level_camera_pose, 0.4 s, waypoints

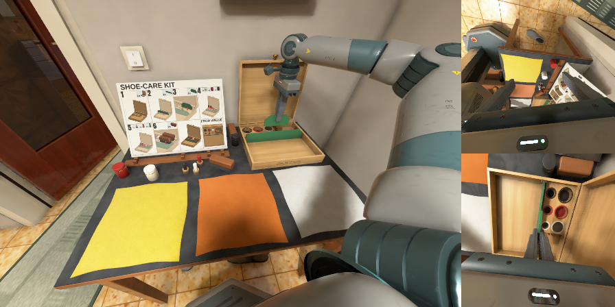R 209 331 611, -1 100 0, -15 0 99, 5. L -526 177 231, 45 87 22, -45 0 89, 128. Head -26 41. Camera 460, 0 66 75, 100 0 0
R552583403499600500485500599005 L369544308545587522455500589128 E500500

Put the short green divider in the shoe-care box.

R571585414500600500485500599000
